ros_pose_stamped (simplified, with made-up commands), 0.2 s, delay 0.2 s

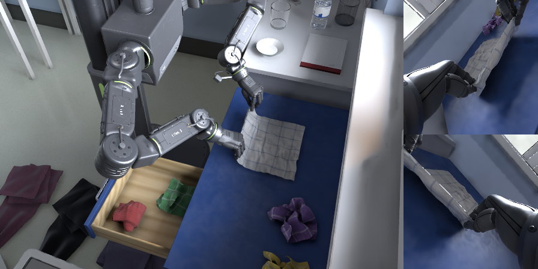R 431 -205 166, 21 5 -98, 95 23 22, 0, tips 13 34 105, 15 42 105, 5 40 107, -11 38 103, -23 40 91. L 430 6 165, 20 -10 -98, -87 45 -22, 0, tips 12 -38 104, 21 -42 106, 2 -39 106, -10 -38 102, -23 -40 92. Base. Camera 606 -992 1217, -23 60 -77, 95 32 -3
right_pose: {position: {x: 0.4306, y: -0.2052, z: 0.1656}, orientation: {x: 0.612, y: 0.783, z: 0.086, w: 0.066}}
right_gripper: {position: 0.0000}
right_thumb: {thumb_x: 0.0126, thumb_y: 0.0336, thumb_z: 0.1050}
right_index: {index_x: 0.0153, index_y: 0.0420, index_z: 0.1053}
right_middle: {middle_x: 0.0046, middle_y: 0.0405, middle_z: 0.1067}
right_ring: {ring_x: -0.0108, ring_y: 0.0382, ring_z: 0.1025}
right_little: {little_x: -0.0232, little_y: 0.0398, little_z: 0.0914}
left_pose: {position: {x: 0.4304, y: 0.0057, z: 0.1649}, orientation: {x: -0.518, y: 0.848, z: -0.093, w: 0.059}}
left_gripper: {position: 0.0000}
left_thumb: {thumb_x: 0.0123, thumb_y: -0.0376, thumb_z: 0.1037}
left_index: {index_x: 0.0207, index_y: -0.0423, index_z: 0.1056}
left_middle: {middle_x: 0.0020, middle_y: -0.0387, middle_z: 0.1060}
left_ring: {ring_x: -0.0105, ring_y: -0.0384, ring_z: 0.1022}
left_little: {little_x: -0.0227, little_y: -0.0402, little_z: 0.0920}
base: {forward: 0.0000, left: 0.0000, turn_left: 0.000}

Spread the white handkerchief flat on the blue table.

right_pose: {position: {x: 0.4837, y: -0.2047, z: 0.2066}, orientation: {x: 0.623, y: 0.782, z: 0.010, w: 0.010}}
right_thumb: {thumb_x: 0.0149, thumb_y: 0.0564, thumb_z: 0.0951}
right_index: {index_x: 0.0166, index_y: 0.0297, index_z: 0.1006}
right_middle: {middle_x: 0.0042, middle_y: 0.0316, middle_z: 0.1023}
right_ring: {ring_x: -0.0108, ring_y: 0.0389, ring_z: 0.1025}
right_little: {little_x: -0.0226, little_y: 0.0399, little_z: 0.0913}
left_pose: {position: {x: 0.4836, y: 0.0058, z: 0.2073}, orientation: {x: -0.555, y: 0.832, z: -0.008, w: 0.007}}
left_thumb: {thumb_x: 0.0147, thumb_y: -0.0562, thumb_z: 0.0944}
left_index: {index_x: 0.0162, index_y: -0.0299, index_z: 0.1006}
left_middle: {middle_x: 0.0039, middle_y: -0.0322, middle_z: 0.1024}
left_ring: {ring_x: -0.0105, ring_y: -0.0386, ring_z: 0.1022}
left_little: {little_x: -0.0231, little_y: -0.0406, little_z: 0.0920}
base: {forward: -0.0002, left: -0.0001, turn_left: 0.000}
